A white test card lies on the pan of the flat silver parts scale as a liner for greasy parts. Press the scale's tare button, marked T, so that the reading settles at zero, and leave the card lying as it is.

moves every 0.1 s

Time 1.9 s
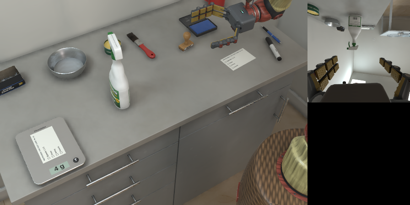C549 R538690491408507461540510409132e606601455

R501498498500500500460
R497499494502499500460
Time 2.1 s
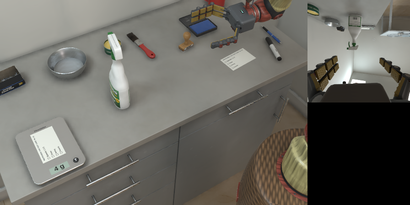C549 R538690491408507461540511409132e606601455

R491501486505499499460
R482504475509498498500
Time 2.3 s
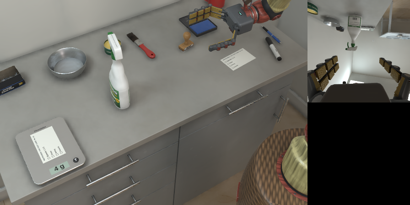C549 R535691487409510460541515410130e605600454

R473506464513496497500
R467509458516495497460
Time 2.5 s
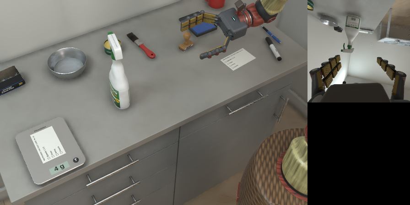C549 R529692478410515459544523413115e601596449

R465509458517495497460
R465510459517495496460
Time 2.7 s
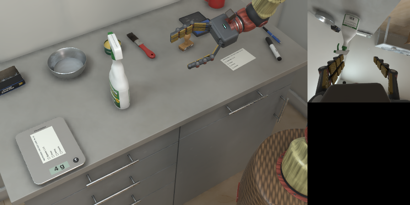C549 R521695469412523458548533419097e597593443

R465511460517495496460
R465511461517495497460
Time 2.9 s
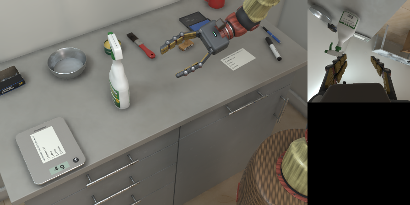C549 R514698460414530458552542425078e593590437

R463512462517495497460
R462512464517495496460
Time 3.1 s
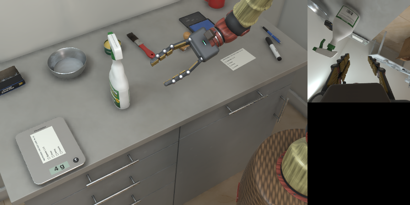C549 R505701452417537459555550433060e589588431

R461513464517495496460
R461513465517496497460
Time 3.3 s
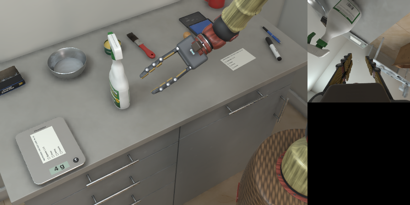C549 R497704444419544461559556443042e584586425

R460514466517496497460
R459514467517495497463
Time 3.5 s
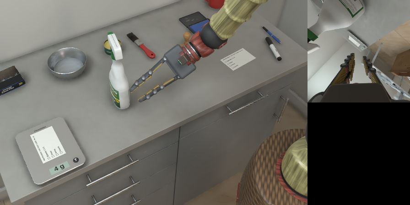C549 R488708437422551464562562452024e581585419

R459515468517495497500
R458515470517496497500
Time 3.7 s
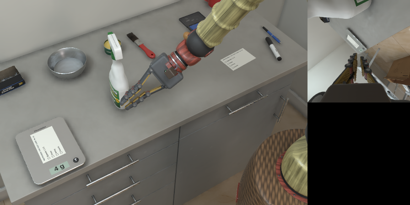C549 R479712430424557468565566463006e576585415

R457516471516496497500
R457517472516495497500
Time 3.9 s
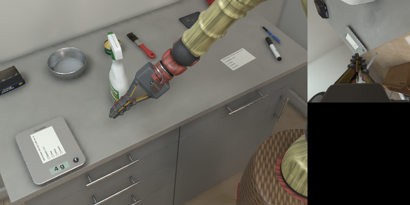C549 R470716424427562472568568473000e571586410

R456517473517495498500
R457517475517496498500
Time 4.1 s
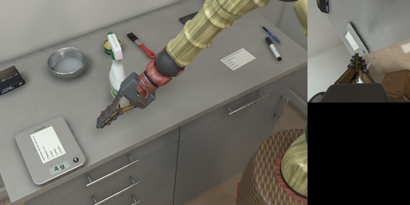C549 R461720418429567477570570485000e566588406

R460516477516496498500
R464515481514497498500
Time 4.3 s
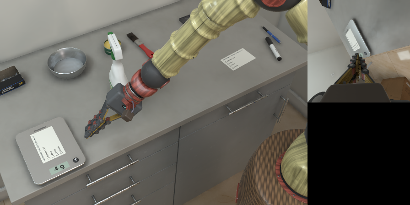C549 R452724413431570483572569496000e560591402

R468512485511497498500
R474510488509497499500
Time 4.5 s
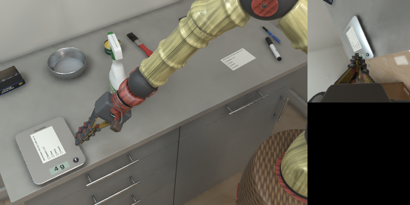C549 R446727409433573487573568503000e556594399

R480507491508498499500
R487505494506499500500
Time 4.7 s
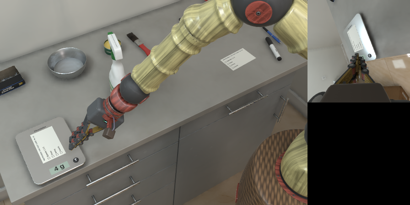C549 R442729407433574490573567508000e553596397

R492502497503500500500
R496500499501500500500
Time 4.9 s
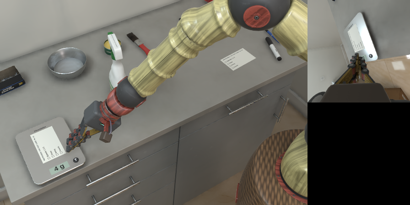C549 R440730406433574491574567509000e551597396

hold
hold
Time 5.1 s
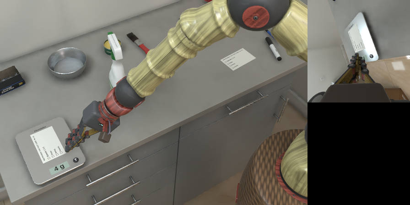C549 R440730407433574491573567509000e551597396

hold
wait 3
R503498501
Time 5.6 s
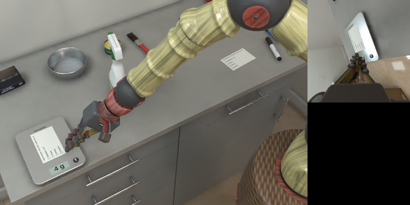C549 R440730407433574491573567509000e551598396

hold
hold
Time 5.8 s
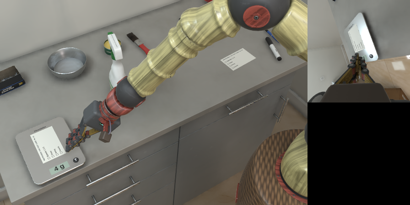C549 R440730407433574491573567509000e551597396

hold
R503511499e489508502
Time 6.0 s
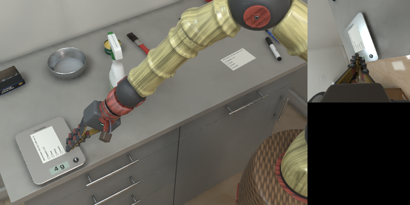C549 R440730407433574491573567509000e551597396

R504524498
R504531498
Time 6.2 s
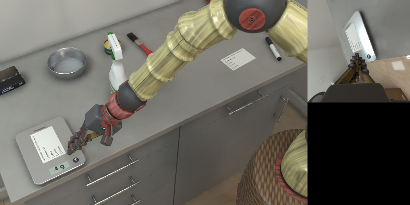C549 R441735406434574491574567509000e549600397

R503527499
R503519499
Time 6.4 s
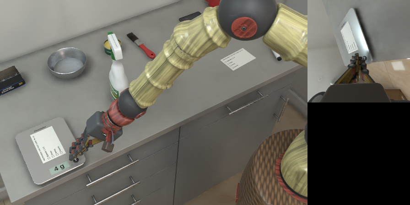C549 R441742406433574491574567509000e547605397

R502510500
R501505500
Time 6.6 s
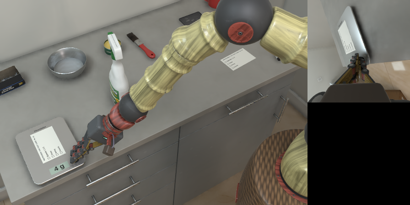C549 R441745406433574491573567509000e546607397

R502505500
hold
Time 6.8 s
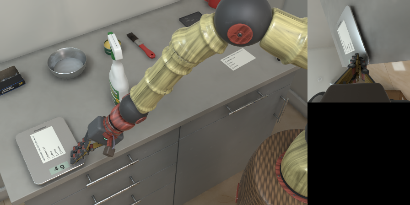C549 R441745406433574491573568509000e546608397

hold
R502493500500500500540
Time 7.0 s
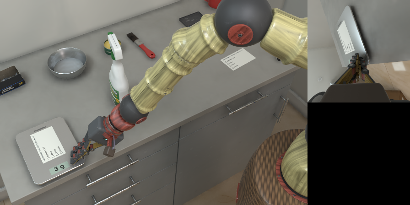C549 R441745406433574491573568509000e546608397

R504483500500500500540
R507472499500500500540
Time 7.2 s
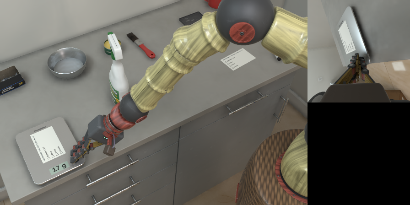C549 R442743406433574491573568509000e547606397

R511466499500500500540
R515466498500500500540
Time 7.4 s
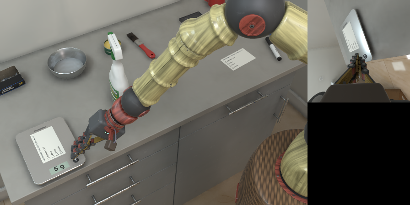C549 R444736405433574492573568509001e552601396

R518468497500500499540
R521470497500500499540
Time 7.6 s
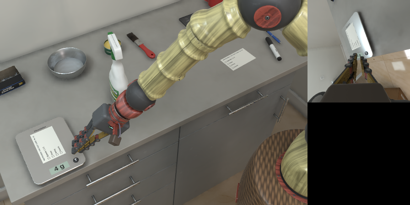C549 R447729405433574492573568509015e557595395

R523473496500500500540
R523478496500500500540
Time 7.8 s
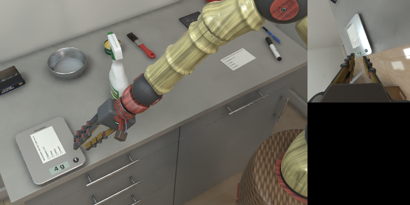C549 R452723404433574492573568509033e563590393

R522482497500499500540
R518487498500499500540
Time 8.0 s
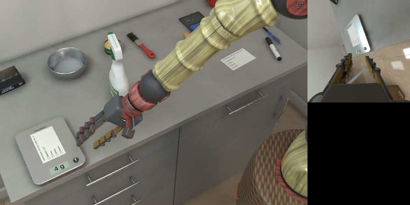C549 R457719403433574492573568510051e568587392

R514490499499500500540
R509493499499500499540
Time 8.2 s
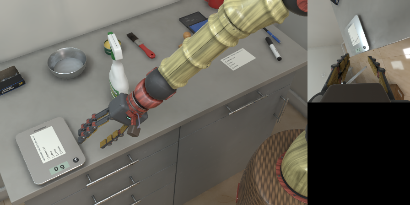C549 R460717403433573492573568509069e571585391

R506496500500500499540
R503498500500500500540
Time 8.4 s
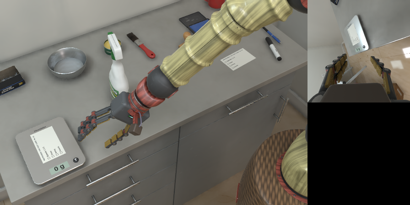C549 R461716403433574492573567509087e572584391

R503499500500500500540
R502498500500500500537
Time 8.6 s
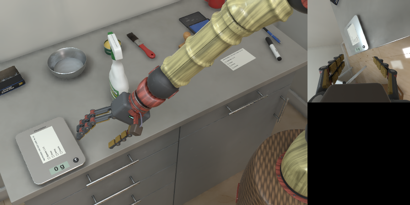C549 R461717403433574492573567509104e572584391

hold
hold
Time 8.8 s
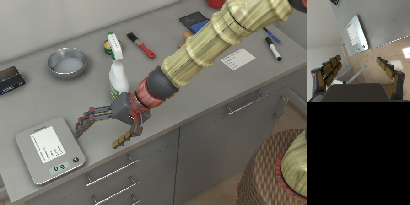C549 R461716402433574492573567509121e572584391

hold
hold
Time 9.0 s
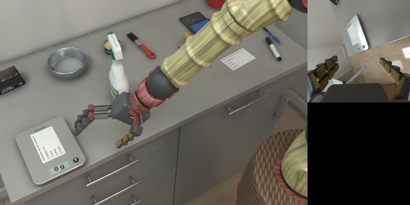C549 R461716402433574492573567509132e572584391

hold
hold
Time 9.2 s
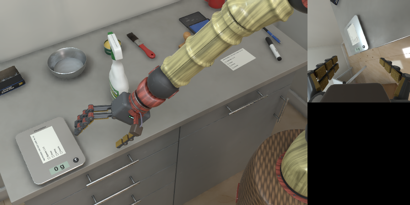C549 R461716402433574492573567509132e572584391

hold
hold
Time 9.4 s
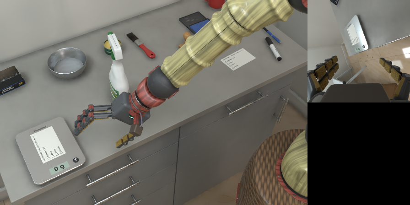C549 R461716402433574492573567509132e572584391

hold
hold
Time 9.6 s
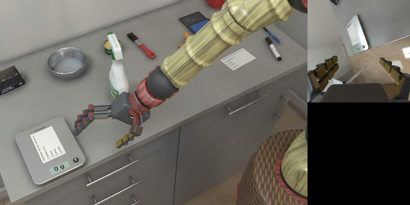C549 R461716402433574492573567509132e572584391

hold
hold
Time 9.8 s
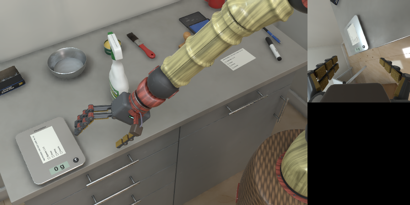C549 R461716402433574492573567509132e572584391

done
